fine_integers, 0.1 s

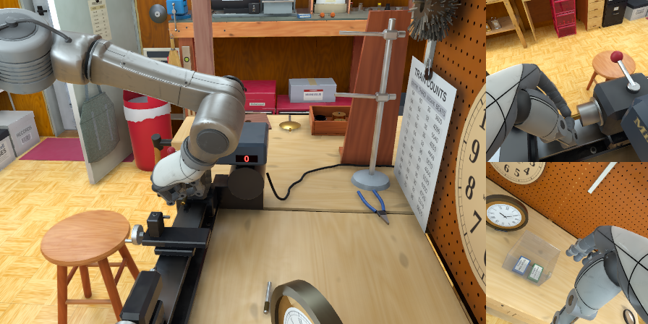R 482 68 1163, 0 0 -100, 100 0 0, 104, tips 9 -10 133, 25 112 135, 7 113 135, -11 113 131. L 504 648 907, 6 44 -89, 99 11 13, 0, tips 18 -42 122, 19 -60 123, 7 -49 68, -11 -47 60. Camera 739 -9 1328, -16 88 -45, 99 16 -3
48247,6810,116316,-22227,-22201,41,10370,876,-994,13308,2491,11222,13493,654,11266,13535,-1140,11306,13135,50376,64766,90712,-18562,-21464,-5649,0,1830,-4235,12224,1918,-5961,12330,715,-4892,6819,-1087,-4655,6034

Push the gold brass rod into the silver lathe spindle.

48275,6795,116307,-22220,-22204,23,10370,876,-993,13308,2491,11221,13493,654,11266,13535,-1140,11305,13136,50396,65333,90714,-18555,-21473,-5650,0,1884,-4801,11963,1976,-5547,12133,714,-4897,6838,-1088,-4673,6104
